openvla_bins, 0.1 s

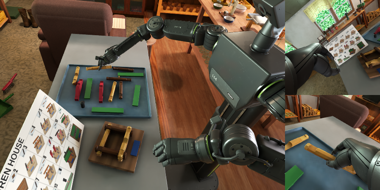R -286 -181 1241, -43 68 59, -26 -73 63, 7, tips 13 26 105, 13 54 105, 6 37 57, -8 33 51, -18 33 46. L 57 165 525, -35 53 77, 93 25 25, 18, tips 13 -18 104, 13 -61 105, 5 -37 62, -8 -34 56, -18 -33 50. Base. Camera 861, 11 -68 -72

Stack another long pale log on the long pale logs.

132 139 113 129 122 121 0 128 128 128 128 128 128 128 128 128 128 128 128 128 128 128 128 128 128 128 128 128 56 128 128 128 128 128 128 128 128 128 128 128 128 128 128 128 128 128 128
